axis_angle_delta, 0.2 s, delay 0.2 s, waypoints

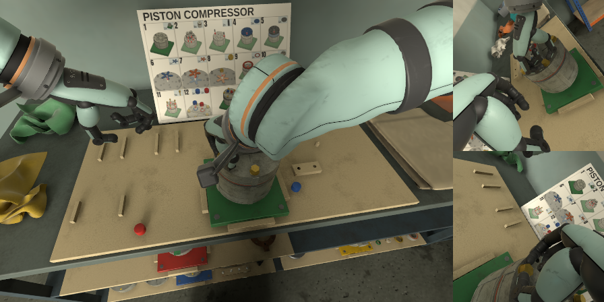R 430 6 162, -1 -1 -100, 88 47 -1, 5, tips 14 26 90, 15 51 92, 5 37 59. L 426 146 223, 0 0 -100, -44 90 0, 15, tips 14 -20 91, 14 -58 91, 5 -37 62. Base. Head -1 37. Camera 205 1 461, 63 -1 -78, -2 -100 1

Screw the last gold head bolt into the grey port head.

right position: 0.2 0.0 0.0; rotation: 0.02 0.00 1.00 27.1; gripper: 0.6; thumb: 0.0 0.1 -0.1; index: 0.0 -0.1 0.0; middle: 0.0 0.0 0.2
left position: 0.0 -0.1 0.0; rotation: 0.36 -0.02 0.93 0.5; gripper: 1.4; thumb: 0.0 0.0 0.0; index: 0.0 0.0 0.0; middle: 0.0 0.0 0.0
base: 0.1 -0.1 0.0
